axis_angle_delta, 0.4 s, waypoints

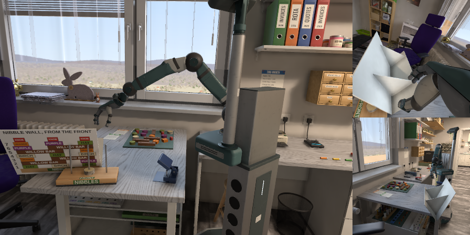R 484 545 1020, -13 34 -93, 91 41 2, 57, tips 15 11 124, 24 82 125, 6 82 125. Base. Camera -657 958 1341, 76 -61 -23, -62 -78 4

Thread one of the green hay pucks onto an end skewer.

position: 7.3 -13.6 6.2; rotation: 0.05 0.03 -1.00 13.7; gripper: 5.7; thumb: 0.0 0.0 0.0; index: 0.0 0.0 0.0; middle: 0.0 0.0 0.0
base: 0.0 0.0 0.0
